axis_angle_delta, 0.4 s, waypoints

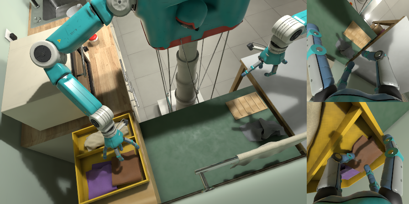R 438 -462 973, 44 1 -90, 90 0 44, 38, tips 0 -20 123, 76 0 121, 0 32 128, -76 0 122. L 296 238 1071, 3 1 -100, -100 -1 -3, 28, tips 0 21 123, 96 0 109, 0 -21 123, -93 0 111. Base. Camera 676 -263 1773, -48 0 -88, 25 96 -14

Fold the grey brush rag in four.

right position: -0.7 0.0 2.9; rotation: 0.64 0.76 -0.07 0.1; gripper: 4.3; index: 0.0 0.0 0.0; middle: 0.0 0.5 -0.1; ring: 0.0 0.0 0.0
left position: 0.0 0.0 0.0; gripper: 2.8; thumb: 0.0 0.0 0.0; index: 0.0 0.0 0.0; middle: 0.0 0.0 0.0; ring: -0.2 0.0 -0.2
base: 0.0 0.0 0.0
